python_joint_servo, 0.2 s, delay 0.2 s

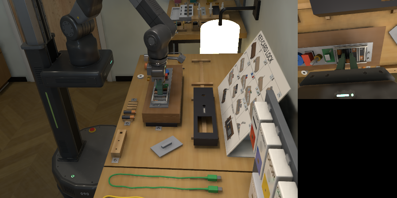R joints 28 45 90 0 45 -28, 461 -286 89, 0 0 -100, 0 -100 0, 13. Torso joints 486. Camera 584 -1263 721, -14 81 -56, 99 12 -8
arm.servo_j([0.488, 0.790, 1.574, 0.001, 0.779, -0.493])
arm.gripper.move(0.013)
torso.move(0.486)

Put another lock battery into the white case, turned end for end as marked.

arm.servo_j([0.487, 0.784, 1.573, 0.001, 0.787, -0.492])
arm.gripper.move(0.028)
